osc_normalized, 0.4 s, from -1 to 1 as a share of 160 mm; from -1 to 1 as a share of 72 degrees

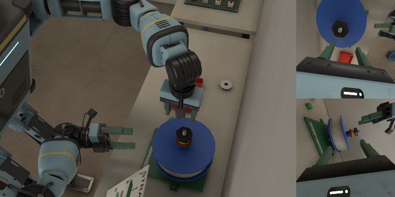R 458 41 121, 97 26 -1, 1 -2 100, 88. L 599 119 215, -1 0 -100, -100 2 1, 66. Base. Camera 717 -392 1020, -23 54 -81, 95 32 -5

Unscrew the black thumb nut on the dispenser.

[-0.001, -0.002, -0.002, 0.000, 0.000, 0.000, -0.60, 0.121, -0.219, 0.067, -0.002, -0.008, -0.186, -0.20, 0.000, 0.000, 0.000]
